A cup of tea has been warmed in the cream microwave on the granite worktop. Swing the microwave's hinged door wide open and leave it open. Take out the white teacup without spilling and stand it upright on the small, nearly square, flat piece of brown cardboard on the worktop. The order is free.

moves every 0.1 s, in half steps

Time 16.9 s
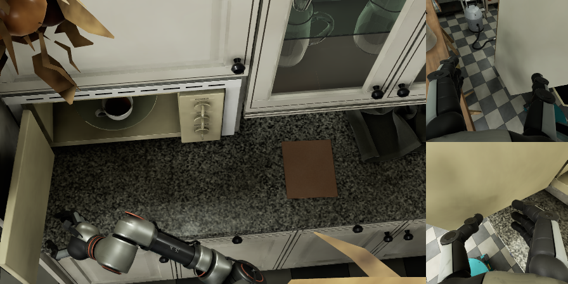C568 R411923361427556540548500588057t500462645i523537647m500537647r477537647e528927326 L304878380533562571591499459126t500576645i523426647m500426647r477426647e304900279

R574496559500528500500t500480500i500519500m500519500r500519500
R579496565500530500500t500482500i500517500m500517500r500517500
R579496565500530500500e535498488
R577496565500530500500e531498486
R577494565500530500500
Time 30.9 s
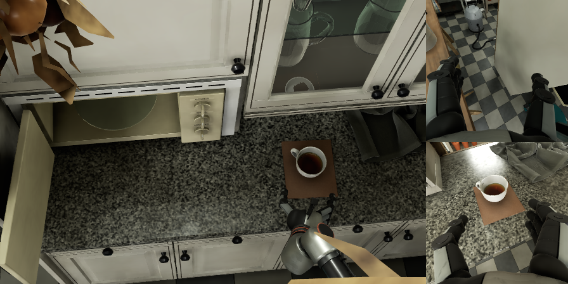C568 R574937388521556580597500475110t500435645i523562647m500562647r477563647e602878272 L304877380533562572591499459126t500576645i523426647m500426647r477426647e305900278

hold
hold
hold
hold
hold
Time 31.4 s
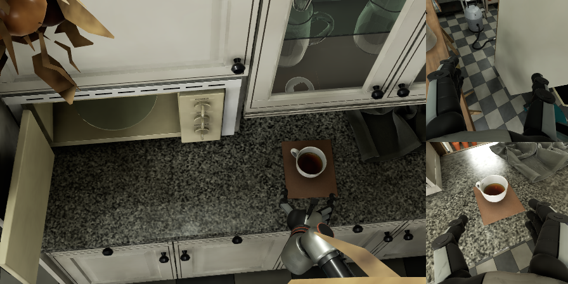C568 R574937388521556580597500475110t500435645i523562647m500562647r477563647e602878272 L304878380533562571591499459126t500576645i523426647m500426647r477426647e305900278

hold
hold
hold
hold
hold
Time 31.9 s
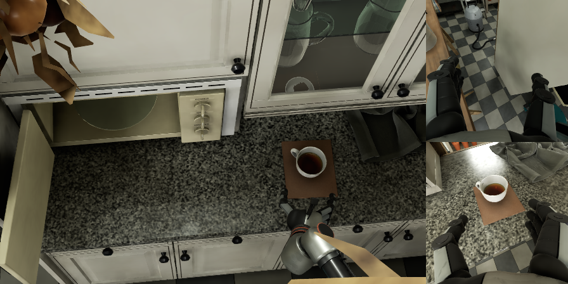C568 R574937388521556580597500475110t500435645i523562647m500562647r477563647e602878272 L304878380533562571591499459126t500576645i523426647m500426647r477426647e304900279

hold
hold
hold
hold
hold
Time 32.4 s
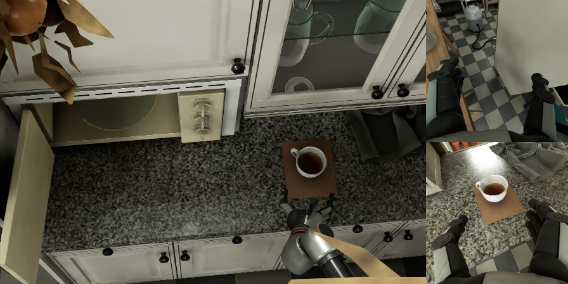C568 R574937388521556580597500475110t500435645i523562647m500562647r477563647e602878272 L304878380533562571591499459126t500576645i523426647m500426647r477426647e304900279

done
